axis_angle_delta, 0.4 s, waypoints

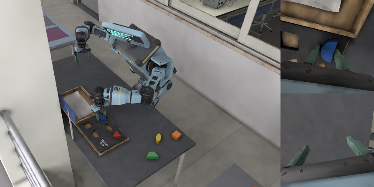R 410 -330 923, 1 1 -100, -100 0 -1, 110. L 610 262 839, -2 5 -100, -100 -1 2, 43. Base. Camera 1268 1388 2153, -51 -57 -64, -78 62 6

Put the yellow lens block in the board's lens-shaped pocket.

right position: 0.0 0.0 0.0; gripper: 11.0
left position: 0.0 0.0 1.2; gripper: 5.0
base: 0.0 0.0 0.0
